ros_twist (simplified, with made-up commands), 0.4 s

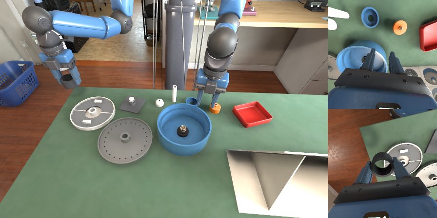R 405 -442 119, 0 0 -100, 0 100 0, 58. L 481 92 102, 0 0 -100, 24 97 0, 40. Base. Camera 915 -42 524, -68 -3 -73, -5 100 1

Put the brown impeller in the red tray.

right_twist: {linear: {x: 0.000, y: 0.000, z: 0.000}, angular: {x: 0.00, y: 0.00, z: 0.00}}
right_gripper: {position: 0.050}
left_twist: {linear: {x: 0.145, y: -0.155, z: -0.002}, angular: {x: 0.01, y: 0.00, z: 0.42}}
left_gripper: {position: 0.040}
cmd_vel: {linear: {x: 0.000, y: 0.000}, angular: {z: 0.000}}
